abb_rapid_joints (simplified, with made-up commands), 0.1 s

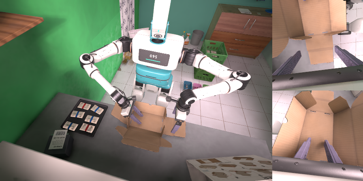R joints 90 33 -110 100 -69 40 -41, 433 11 19, -4 59 -81, 100 7 0, 50. L joints 103 54 -103 112 -82 83 -29, 422 230 93, 0 -4 -100, -100 -8 0, 127. Torso joints 309. Base. Camera 906 124 878, -63 -20 -75, -32 95 2
T_ROB_R: MoveAbsJ [90.4,33.2,-109.9,100.5,-69.2,39.9,-41.0], v10, fine, tool0;
T_ROB_R: g_MoveTo 50.3;
T_ROB_L: MoveAbsJ [103.3,54.2,-103.0,112.3,-82.4,82.8,-28.8], v10, fine, tool0;
T_ROB_L: g_MoveTo 127.5;
Set_torso [308.6];
Set_base [0.0,0.0,0.0];

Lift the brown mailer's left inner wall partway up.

T_ROB_R: MoveAbsJ [89.7,32.4,-110.8,99.9,-70.3,39.3,-40.5], v100, fine, tool0;
T_ROB_L: MoveAbsJ [102.3,60.7,-104.1,113.4,-85.0,83.7,-34.0], v300, fine, tool0;
T_ROB_L: g_MoveTo 128.0;
